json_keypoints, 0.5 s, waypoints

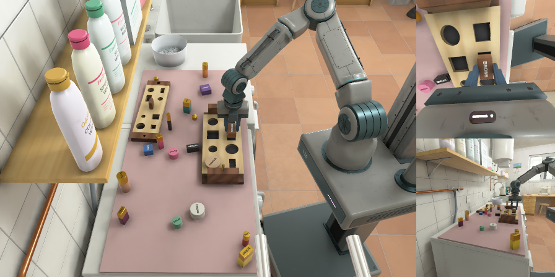R 386 -257 79, 0 1 -100, -97 26 1, 31. Base. Camera 692 601 1038, -16 -65 -75, -97 25 -1
{"arm": {"points": [386.9, -257.9, 199.4, 411.2, -263.5, 79.3, 361.7, -250.2, 79.6]}, "base": [0.0, 0.0, 0.000]}

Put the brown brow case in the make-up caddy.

{"arm": {"points": [387.9, -255.9, 192.6, 407.9, -262.6, 72.5, 365.8, -251.6, 72.7]}}
